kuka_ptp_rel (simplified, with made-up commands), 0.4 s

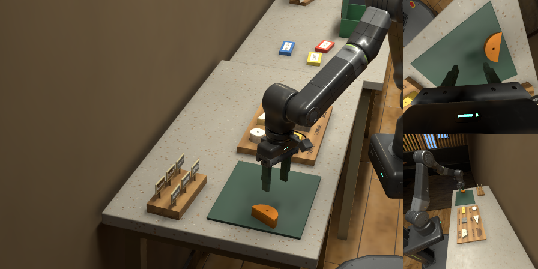R joints -40 44 74 0 62 86, 527 307 81, -1 0 -100, 72 69 -1, 60. Torso joints 449. Base. Camera 757 1748 991, -2 -88 -48, -100 1 3

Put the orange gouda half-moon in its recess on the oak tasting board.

PTP_REL {A1 -2.87, A2 5.05, A3 -9.31, A4 -0.34, A5 4.14, A6 4.29}
